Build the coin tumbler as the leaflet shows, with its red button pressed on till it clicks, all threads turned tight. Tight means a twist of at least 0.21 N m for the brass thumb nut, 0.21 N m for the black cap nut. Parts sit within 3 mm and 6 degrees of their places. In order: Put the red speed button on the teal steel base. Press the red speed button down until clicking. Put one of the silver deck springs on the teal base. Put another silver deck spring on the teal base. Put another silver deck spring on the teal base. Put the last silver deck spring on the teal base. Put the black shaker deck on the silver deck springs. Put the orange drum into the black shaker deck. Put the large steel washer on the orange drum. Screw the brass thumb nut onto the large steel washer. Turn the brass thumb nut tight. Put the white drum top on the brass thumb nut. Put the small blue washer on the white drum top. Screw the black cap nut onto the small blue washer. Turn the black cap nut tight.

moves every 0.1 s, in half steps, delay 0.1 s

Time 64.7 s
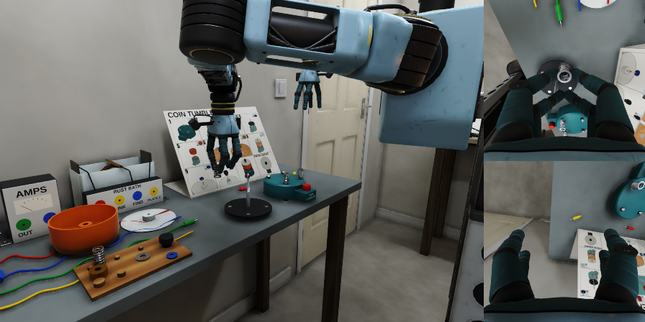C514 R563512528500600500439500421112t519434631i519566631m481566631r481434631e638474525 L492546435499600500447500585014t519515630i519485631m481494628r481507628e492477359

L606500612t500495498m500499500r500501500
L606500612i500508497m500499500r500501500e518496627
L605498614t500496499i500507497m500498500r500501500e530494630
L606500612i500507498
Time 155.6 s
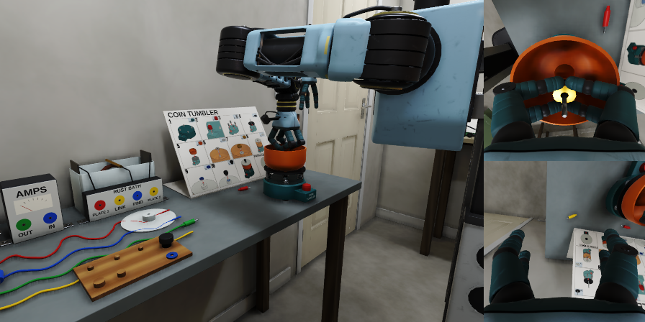C514 R559512525500600500439500421112t519434631i519566631m481566631r481434631e634474521 L534547470500600500468500595000t519509606i519492606m481492605r481508606e500481402

L501498496502650500500r500498499
L500498498502650500500
L500498498500650500500
L501500496500650500500
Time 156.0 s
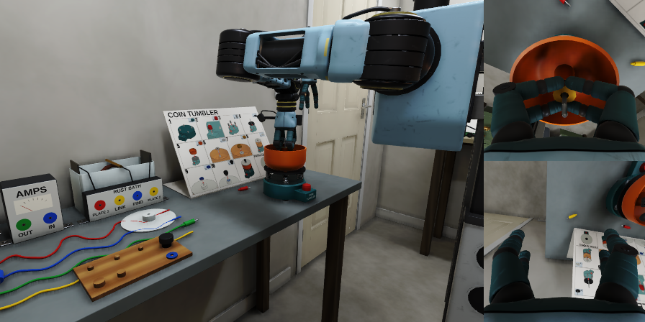C514 R559512525500600500439500421112t519434631i519566631m481566631r481434631e634474521 L534547470500600500549500587000t519509606i519492606m481492606r481508606e500483402

L501500496500650500500i500502498
L501500496500650500500
L501500496500650500500
L500498498500650500500
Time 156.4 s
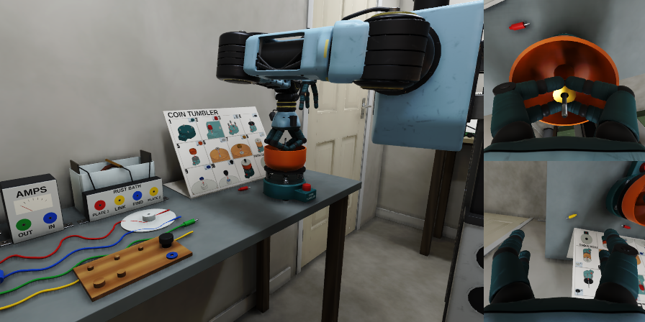C514 R559512525500600500439500421112t519434631i519566631m481566631r481434631e634474521 L534547470500600500598500521000t519509606i519492606m481492606r481508606e500484402

L500498498502650500500
L500498498502650498500
L501500496500650498500
L501500496500650500500
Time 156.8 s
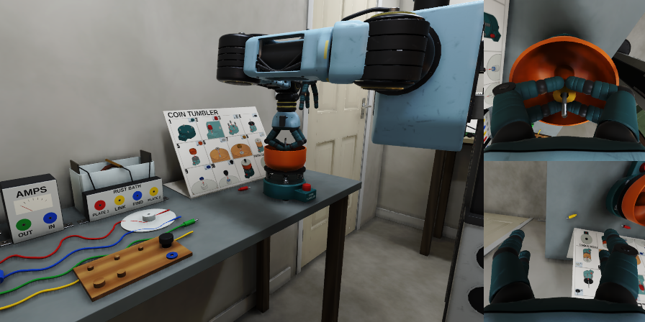C514 R559512525500600500439500421112t519434631i519566631m481566631r481434631e634474521 L534547470500600500581500441000t519509606i519492606m481492606r481508606e500484402

L501500496500650500500e502498502
L501498496500648500500
L501498496500630500500
L501500496500606500500
